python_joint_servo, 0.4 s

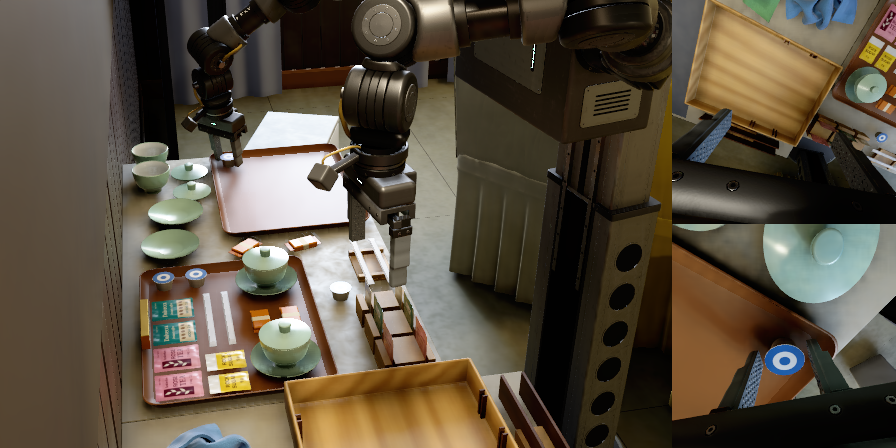R joints 78 51 -125 54 -57 14 66, 463 -626 24, -15 -9 -99, 54 -84 0, 49. L joints 124 38 -131 88 -73 27 134, 564 387 345, 0 0 -100, 0 -100 0, 110. Torso joints 806. Base. Camera 1005 1289 949, -34 -80 -49, -92 39 0
right.servo_j([1.364, 0.897, -2.190, 0.938, -0.999, 0.252, 1.159])
right.gripper.move(0.049)
left.servo_j([2.166, 0.666, -2.280, 1.537, -1.274, 0.467, 2.346])
left.gripper.move(0.110)
torso.move(0.806)
base.move(0.000, 0.000, 0.000)

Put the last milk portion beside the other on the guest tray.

right.servo_j([1.384, 0.907, -2.187, 0.963, -1.016, 0.240, 1.164])
